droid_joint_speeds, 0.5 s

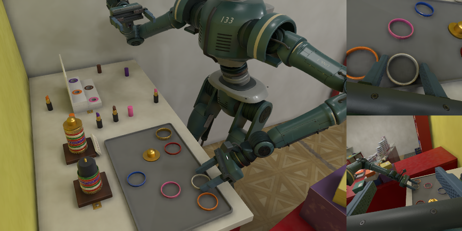R joints 43 47 -15 122 -62 56 -23, 398 -97 382, 15 99 -7, 99 -15 -8, 110. L joints 28 85 -62 113 -117 8 9, 453 334 23, 69 -40 -60, -50 -87 1, 59. Torso joints 417. Base. Camera 890 762 703, -49 -65 -59, -80 60 0

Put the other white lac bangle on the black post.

[0.00, 0.00, 0.00, 0.00, 0.00, 0.00, 0.00, 0.00, 0.21, -0.01, 0.16, 0.10, 0.26, 0.35, -0.10, 0.49, 0.000, 0.000, 0.000, 0.000]
